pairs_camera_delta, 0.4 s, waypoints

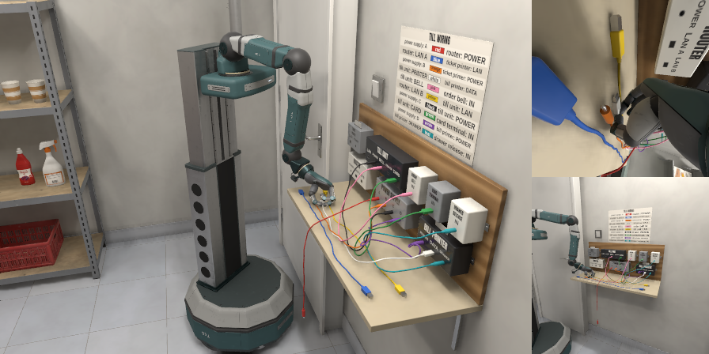R 214 111 1623, 0 92 -38, 100 -2 -5, 0, tips 17 37 106, 19 53 108, 6 44 74. Base. Camera 1664, -3 -91 -41

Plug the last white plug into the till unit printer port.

position x=+4 y=+8 z=-18 rotation rx=+0.0 ry=+0.9 rz=+0.4 grip=+1 thumb thumb_x=+1 thumb_y=+2 thumb_z=-1 index index_x=+1 index_y=-4 index_z=-2 middle middle_x=+0 middle_y=+0 middle_z=-5
